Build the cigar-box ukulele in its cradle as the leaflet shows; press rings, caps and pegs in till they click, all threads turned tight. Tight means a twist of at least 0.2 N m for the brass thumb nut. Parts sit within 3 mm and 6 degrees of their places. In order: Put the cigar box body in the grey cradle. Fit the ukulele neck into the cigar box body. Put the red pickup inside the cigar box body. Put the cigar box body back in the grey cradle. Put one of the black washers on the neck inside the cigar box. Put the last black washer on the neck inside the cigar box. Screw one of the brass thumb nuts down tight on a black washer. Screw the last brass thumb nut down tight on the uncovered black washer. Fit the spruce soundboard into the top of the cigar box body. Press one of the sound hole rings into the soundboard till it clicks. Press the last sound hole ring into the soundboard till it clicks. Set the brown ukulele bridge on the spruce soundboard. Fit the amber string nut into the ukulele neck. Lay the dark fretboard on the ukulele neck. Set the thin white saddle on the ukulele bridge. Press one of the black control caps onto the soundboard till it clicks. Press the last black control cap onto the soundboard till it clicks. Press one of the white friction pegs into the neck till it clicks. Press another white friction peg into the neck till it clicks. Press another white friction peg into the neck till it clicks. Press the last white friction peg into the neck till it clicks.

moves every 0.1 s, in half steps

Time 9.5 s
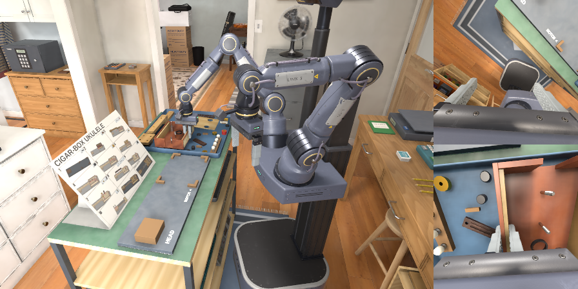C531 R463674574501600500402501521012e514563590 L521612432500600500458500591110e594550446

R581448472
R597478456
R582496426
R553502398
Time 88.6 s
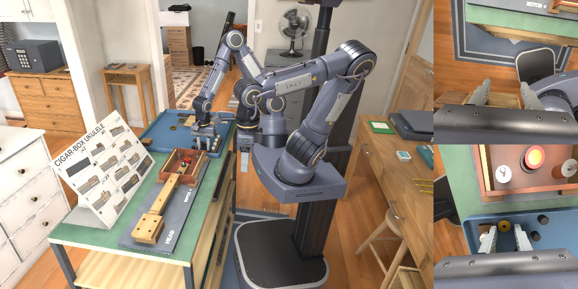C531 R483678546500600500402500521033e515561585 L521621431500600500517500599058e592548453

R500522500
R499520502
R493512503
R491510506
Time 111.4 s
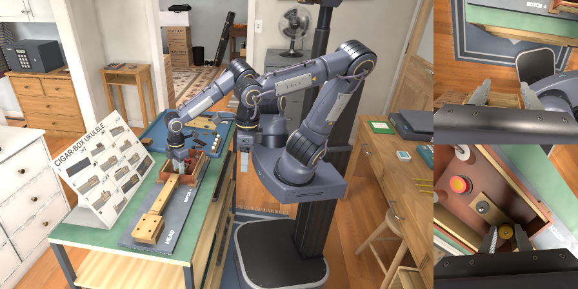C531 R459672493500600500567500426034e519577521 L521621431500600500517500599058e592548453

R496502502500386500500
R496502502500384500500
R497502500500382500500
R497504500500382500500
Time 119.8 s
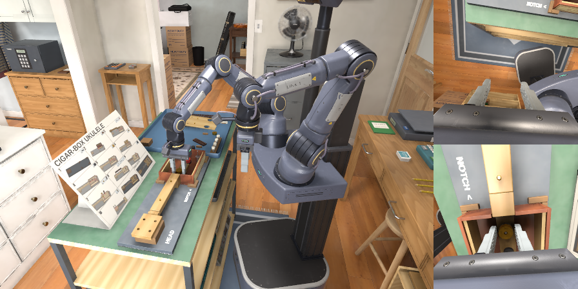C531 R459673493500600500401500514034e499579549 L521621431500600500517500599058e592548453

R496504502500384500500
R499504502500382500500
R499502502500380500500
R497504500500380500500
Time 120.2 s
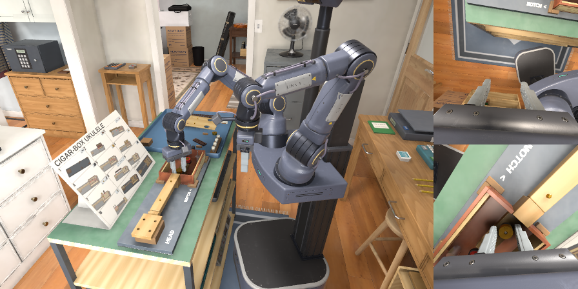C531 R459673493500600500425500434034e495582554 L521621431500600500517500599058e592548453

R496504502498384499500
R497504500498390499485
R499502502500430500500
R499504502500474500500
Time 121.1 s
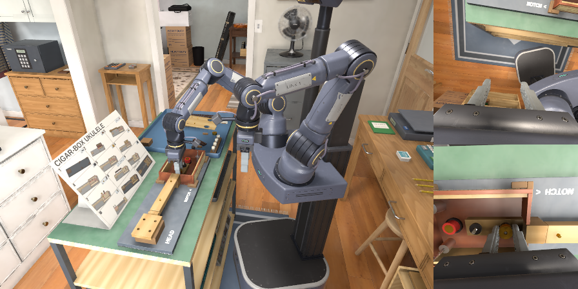C531 R459673493500600500477500403024e492585557 L521621431500600500517500599058e592548453

R497504500500610500490
R496504502500614500500
R496504502500612500500
R496504502500614500500
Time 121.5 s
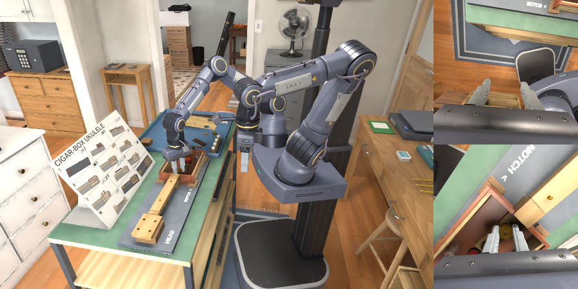C531 R459673493500600500414500448024e496581553 L521621431500600500517500599058e592548453

R496504502500616500500
R496504502500612500500
R496504502500614500500e526480470
R499504502500614500500
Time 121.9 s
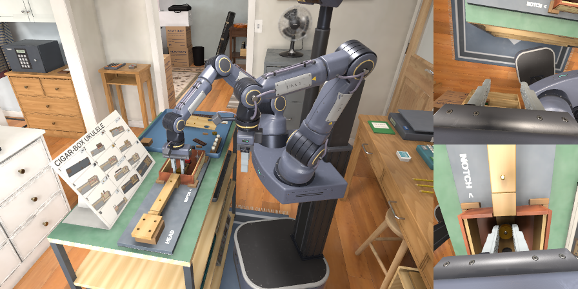C531 R459673493500600500404500529024e499578549 L521621431500600500517500599058e592548453

R499504502500612500500
R499504502501614498500
R499504502501612498500
R499504502501612498500
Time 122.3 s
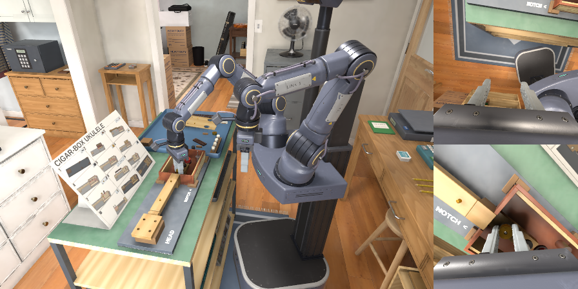C531 R459673493500600500454500589024e503576543 L521621431500600500517500599058e592548453

R499504502500614500500
R499504502500608500500
R497504500500588500500
R497504500500562500500
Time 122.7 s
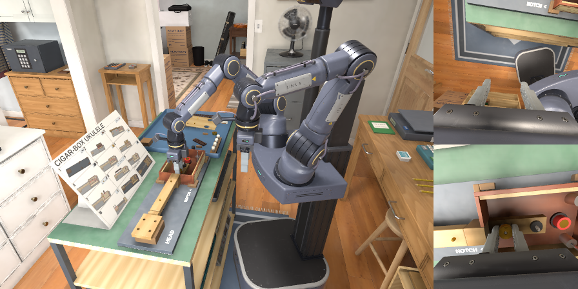C531 R459673493500600500527500596024e507575538 L521621431500600500517500599058e592548453

R497504500500552500500
R497504500500550500500
R497504500500548500500
R497504500500548500500
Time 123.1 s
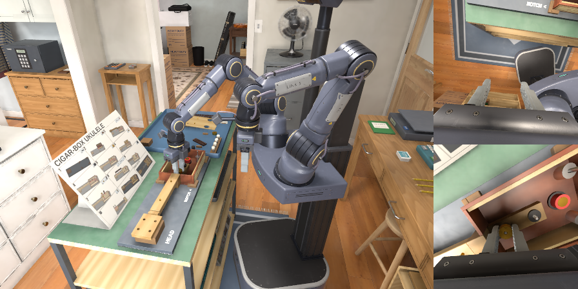C531 R459673493500600500561500580024e510575535 L521621431500600500517500599058e592548453

R497504500500548500500
R497504500498548499500
R497504500498548499500
R497504500500548500500
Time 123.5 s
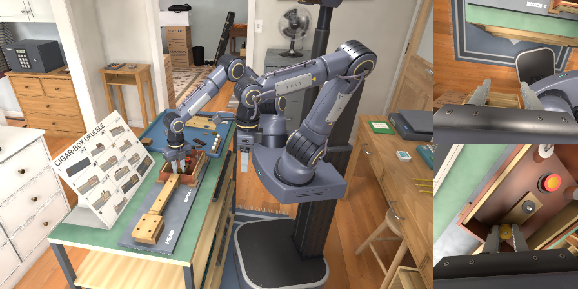C531 R459673493500600500584500554024e511575532 L521621431500600500517500599058e592548453

R497504500500550500500
R497504500500550500500
R497504500500548500500
R496504502500548500500
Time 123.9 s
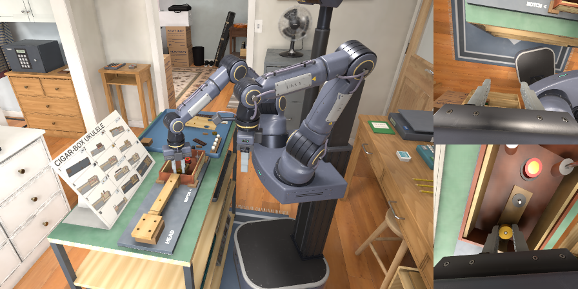C531 R459673493500600500598500521024e513575529 L521621431500600500517500599058e592548453

R496504502500536500500
R496504502500524500500
R498504503500490500500
hold
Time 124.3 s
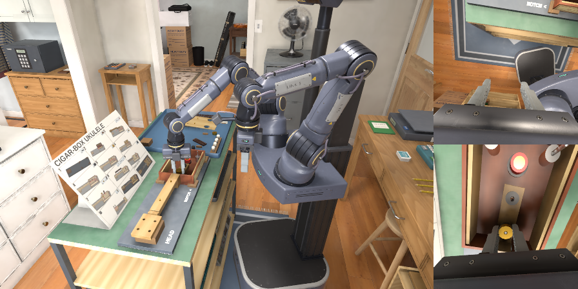C531 R459673493500600500600500508024e514575528 L521621431500600500517500599058e592548453

hold
hold
hold
R497504500500506500500
R497504500500514500500
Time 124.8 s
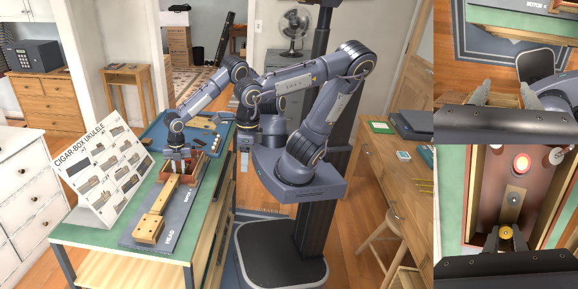C531 R459673493500600500600500509024e514575528 L521621431500600500517500599058e592548453

R496504502500514500500
hold
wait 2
R499504502500502500510
hold
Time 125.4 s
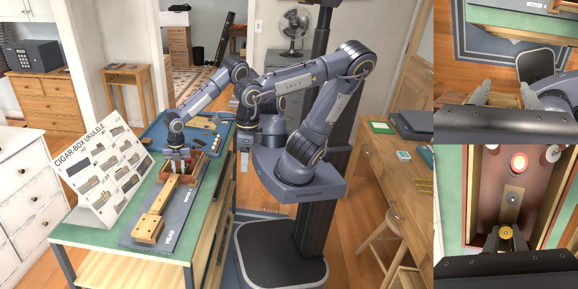C531 R459673493500600500600500505024e514575528 L521621431500600500517500599058e592548453

hold
hold
hold
R497502500
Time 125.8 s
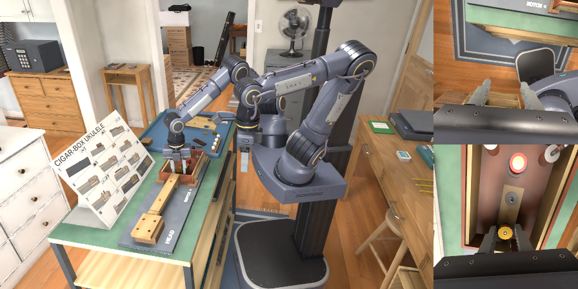C531 R459673493500600500600500505034e514575528 L521621431500600500517500599058e592548453

R497492500
R498476503
R505462521498492499500
R517456552498478499500
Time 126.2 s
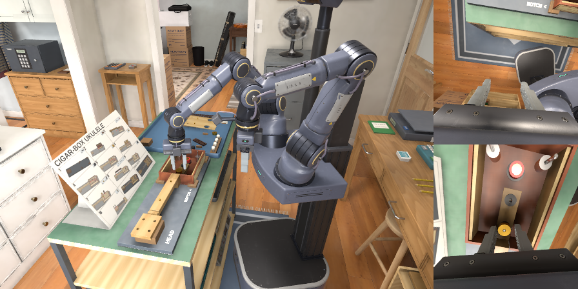C531 R461665498500600499599500512034e517569533 L521621431500600500517500599058e592548453

R528460581500466500500 L497502505
R537474600500460500500
R540484609501456498500
R541492615501452498500
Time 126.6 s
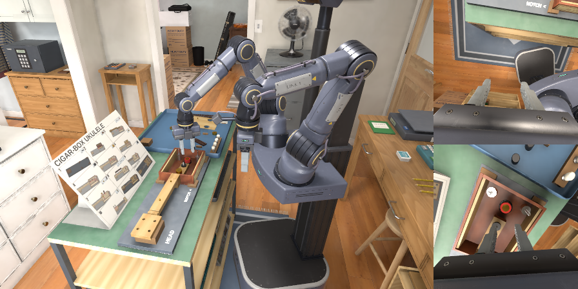C531 R468661517500600499593501538034e522560546 L521621431500600500517500599058e592548453

R541496615501452498500
R541498618501452498500
R542502613500452500503
R541504615500452500500
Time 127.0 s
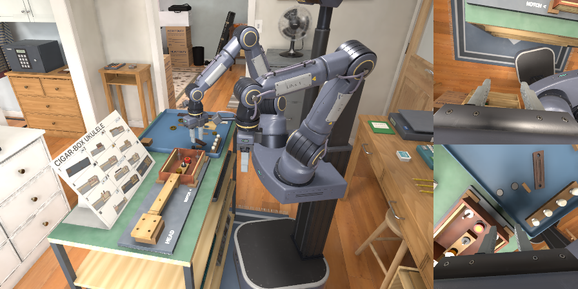C531 R477660541499600499573501568034e528553565 L521621431500600500517500599058e592548453

R542506616501452498500
R542506616503452500500
R542510616503452500500
R539514614501454498500
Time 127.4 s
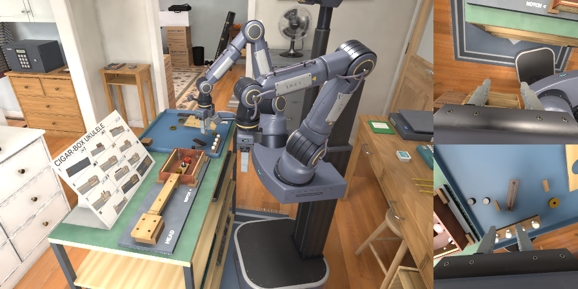C531 R487661566500600500546501589037e536550582 L521621431500600500517500599058e592548453

R538520613501452498500
R539526611500452500500
R538536606500456500500
R533546592501462498500
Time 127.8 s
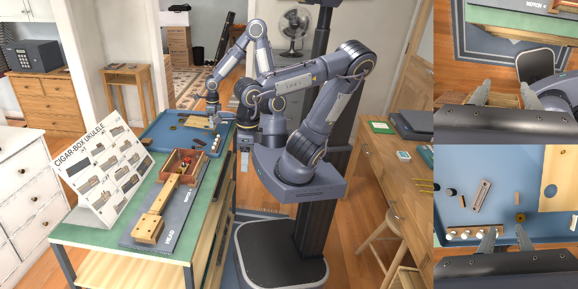C531 R495666588499600499515501599037e542550592 L521621431500600500517500599058e592548453

R521550564501472498500
R509546536501484498500
R501534516
R497518508
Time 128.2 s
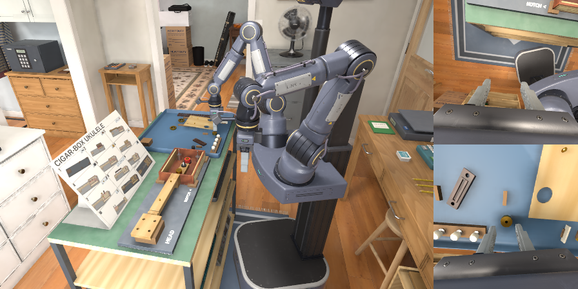C531 R497674594500600500505500600037e537552593 L521621431500600500517500599058e592548453

R497506505500500500500
hold
L496502502
hold
R495508504
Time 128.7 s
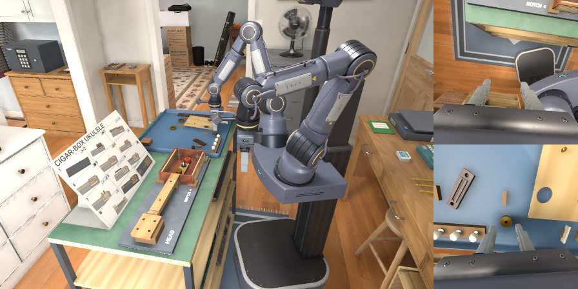C531 R497674595500600500505500600037e537552594 L521621431500600500517500599058e592548453

R492524504
R487540505500498500500
R488544506
R492536504
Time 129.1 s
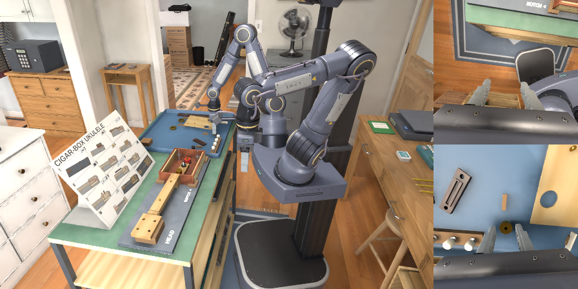C531 R496680595500600500504500600037e529555593 L521621431500600500517500599058e592548453

R498522503
hold
hold
R495504504500500500463
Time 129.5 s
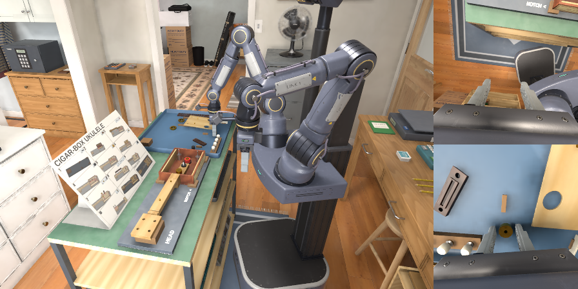C531 R496682595500600500504500600037e527556593 L521621431500600500517500599058e592548453

R495506504
hold
hold
hold
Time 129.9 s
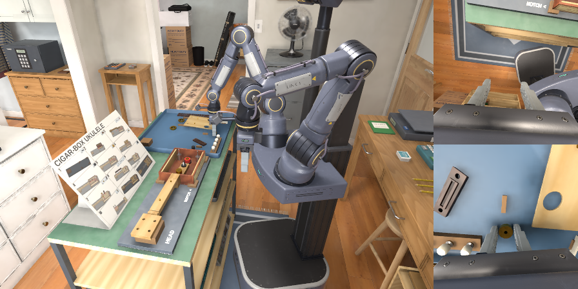C531 R496683595500600500504500600027e527556593 L521621431500600500517500599058e592548453

hold
hold
hold
R496486502
R494464498500496500500
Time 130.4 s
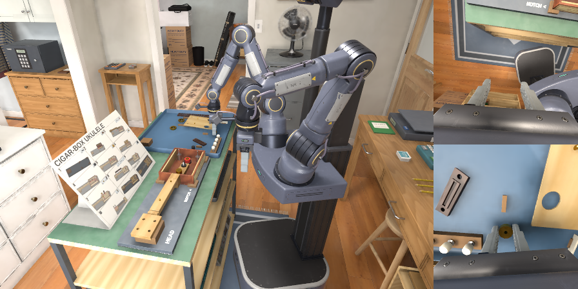C531 R496680595500600500504500600026e528556593 L521621431500600500517500599058e592548453

R486440478500486500500
R478428455500476500500
R466434427501462498500
R457450405500448497500
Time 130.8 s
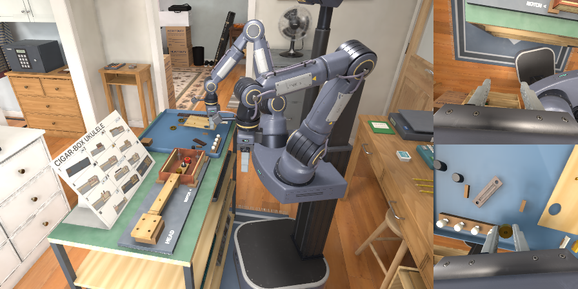C531 R491665582499600500482500598026e539551592 L521621431500600500517500599058e592548453

R450466388498440499500
R451480386498440499500
R450488384500440500500
R449496382500440500500
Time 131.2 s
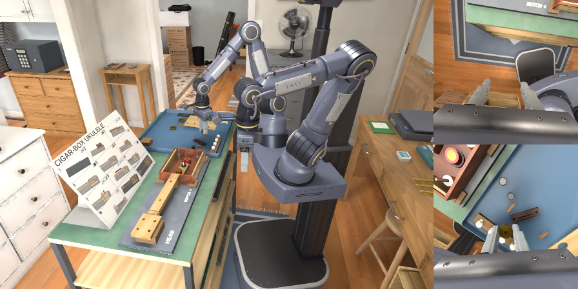C531 R482661558500600501441499581026e533552585 L521621431500600500517500599058e592548453

R449500385497440500500
R452504388497440500500
R455504391497444500500e465514438
R455506394500446500500e465518436
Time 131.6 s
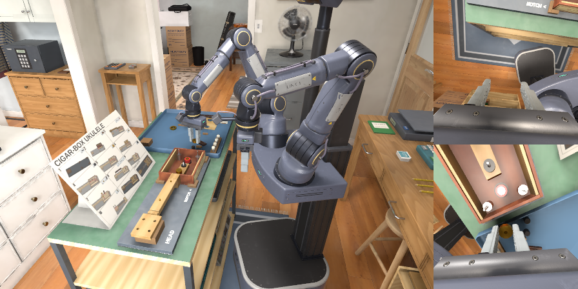C531 R473661534500600500413500549026e521556574 L521621431500600500517500599058e592548453

R456508400500448500500e464522440
R459510407500450500500
R459514412497452500500
R464518423497460500500
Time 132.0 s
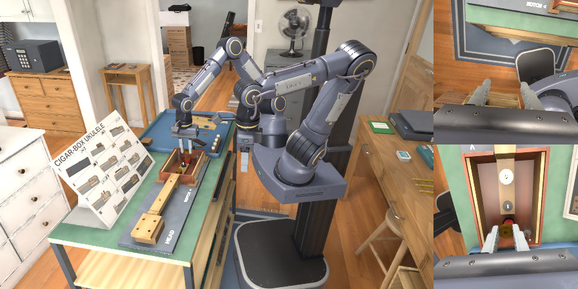C531 R465663514500600500401500516026e511563562 L521621431500600500517500599058e592548453

R473524444499470502500
R484526467500482500500
R492520487500492500500
hold
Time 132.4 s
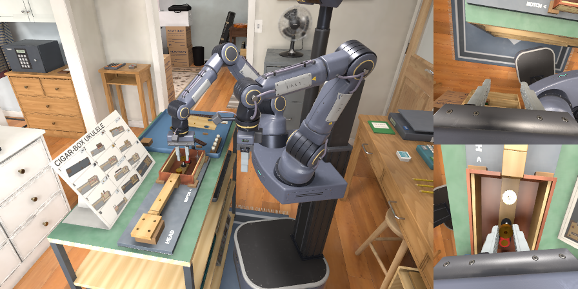C531 R462666508500600500400500504026e506568557 L521621431500600500517500599058e592548453

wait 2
R497504500
R497506500
R496510502
R496512502
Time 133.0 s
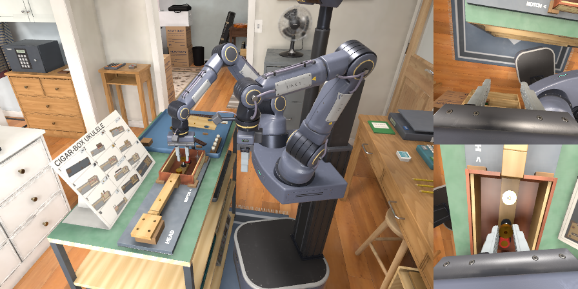C531 R462667508500600500400500504026e506569557 L521621431500600500517500599058e592548453

R496512502500504500500
R496510502500516500500
R496508502498530499500
R497506500498536499500
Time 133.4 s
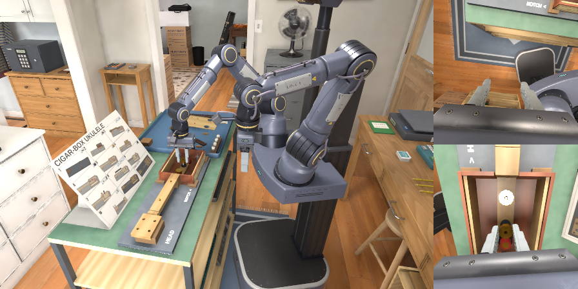C531 R462669508500600500401500515026e506569556 L521621431500600500517500599058e592548453

R497508500500538500500
R496508502500538500500
R496508502500536500500
R499510502500522500500
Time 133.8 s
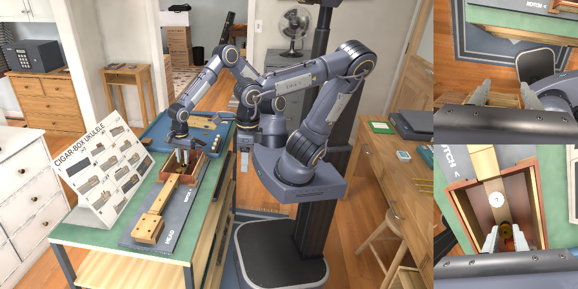C531 R462670508500600500410500544026e507569553 L521621431500600500517500599058e592548453

R499512502
R496512502
R496512502
hold
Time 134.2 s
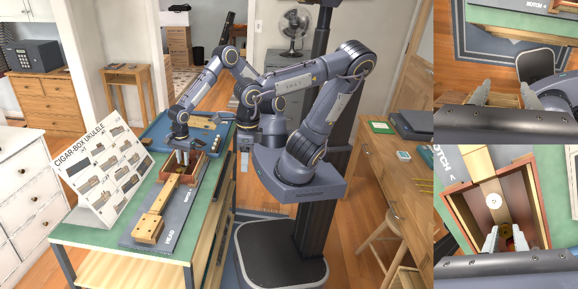C531 R462671508500600500410500545026e506569553 L521621431500600500517500599058e592548453

hold
R498504503
hold
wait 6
R498504503500546500500
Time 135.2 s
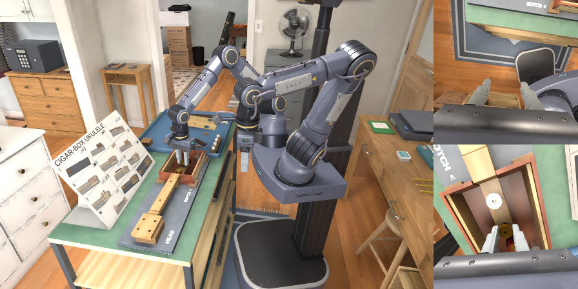C531 R462671508500600500412500547026e507569553 L521621431500600500517500599058e592548453

R498506503500592500500
R499508502501612498500
R499508502501616498500
R499508502501616498500
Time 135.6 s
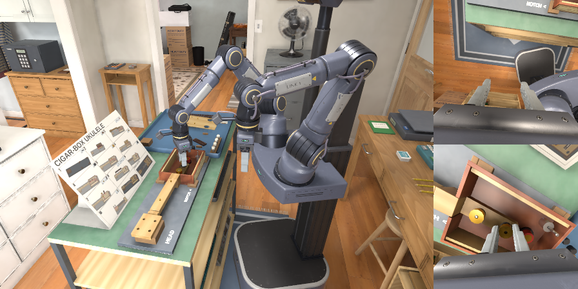C531 R462671508500600500473500596026e510568547 L521621431500600500517500599058e592548453

R499508502500616500500
R499508502500616500500
R500508500498616499500
R500508500498616499500
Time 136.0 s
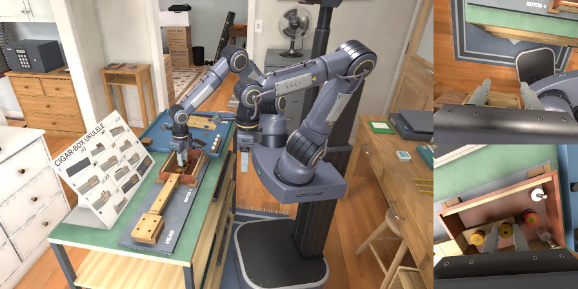C531 R462671508500600500553500585026e514568539 L521621431500600500517500599058e592548453

R498508499501616498500
R498508499501616498500
R498508499500618500500
R498508499500618500500
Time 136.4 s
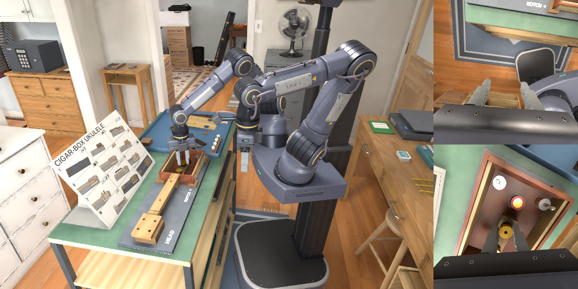C531 R462671508500600500598500519026e519569531 L521621431500600500517500599058e592548453

R498508499500616500500
R497508498500616500500e544510445
R497508498500618500500e544514445
R496508499500618500500e543516447
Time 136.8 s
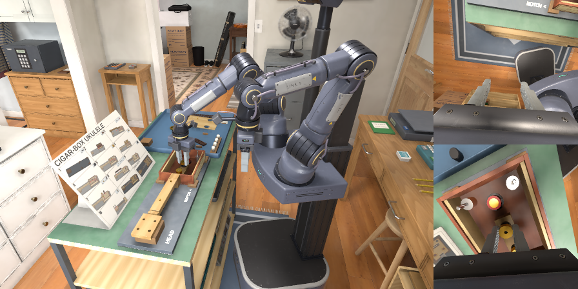C531 R462671508501600500580500440026e523572523 L521621431500600500517500599058e592548453

R496508499500608500510
R496508499500568500508
R496508499499528502500
hold
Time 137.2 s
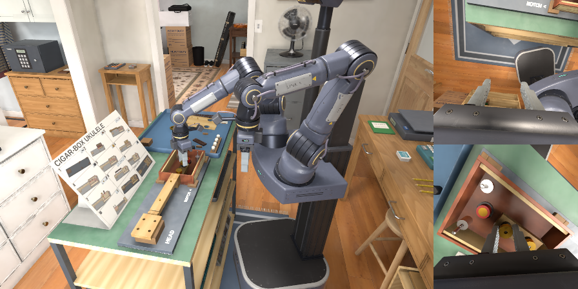C531 R462671508500600500549500413030e526575518 L521621431500600500517500599058e592548453

hold
hold
R499502502500492500500
R499502502500452500500
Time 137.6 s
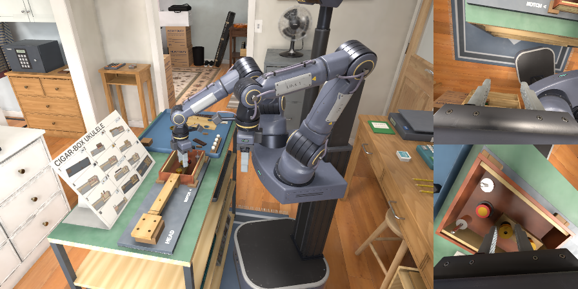C531 R462672508500600500561500420034e525574519 L521621431500600500517500599058e592548453

R497502500500408500500
R496502502500384500500
R496502502500378500500
R497504500500380500500
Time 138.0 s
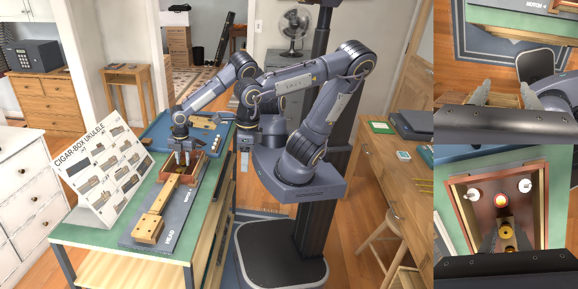C531 R462672508500600500598500483034e522571525 L521621431500600500517500599058e592548453

R497504500500380500500
R497504500500380500500
R496502502500378500500
R498504503500380500500
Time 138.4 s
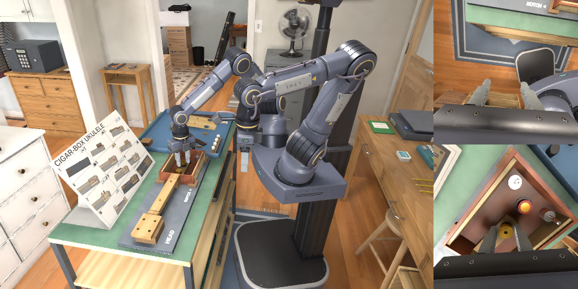C531 R462672508499600500570500572034e516568536 L521621431500600500517500599058e592548453

R499504502498382499500
R497504500500378497500
R497502500500378500500
R497502500500380500500
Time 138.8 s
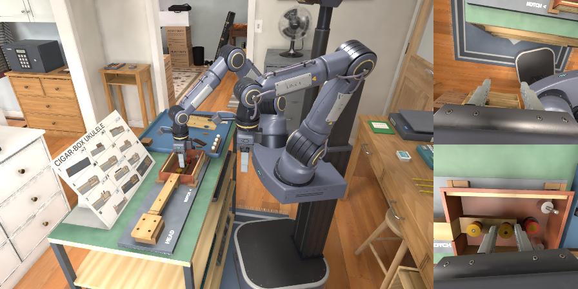C531 R462672508500600500489500599034e511568545 L521621431500600500517500599058e592548453

R499502502500382500500
R496504502500380500500e497496522
R496504502500380500500
R497504500500380500500
